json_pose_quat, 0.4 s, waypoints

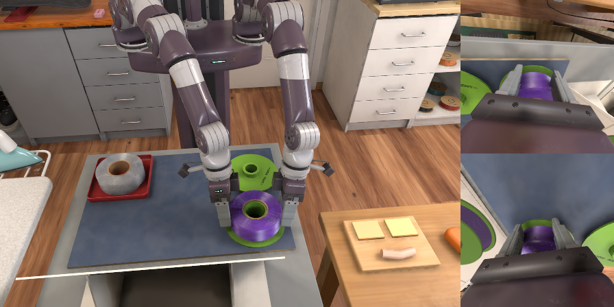R 594 58 43, 21 10 -97, -97 9 -21, 59. L 609 210 45, 20 -13 -97, 97 -8 21, 59. Base. Camera 1146 38 755, -74 5 -67, 8 100 -2
{"right": {"position": [0.594, 0.058, 0.043], "rotation": [0.112, -0.673, 0.730, -0.037], "gripper": 0.059}, "left": {"position": [0.609, 0.210, 0.045], "rotation": [0.116, 0.735, 0.667, 0.031], "gripper": 0.059}, "base": [0.000, 0.000, 0.000]}

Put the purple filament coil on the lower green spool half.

{"right": {"position": [0.595, 0.064, 0.040], "rotation": [0.120, -0.675, 0.728, -0.035], "gripper": 0.058}, "left": {"position": [0.609, 0.204, 0.040], "rotation": [0.122, 0.736, 0.666, 0.025], "gripper": 0.058}}
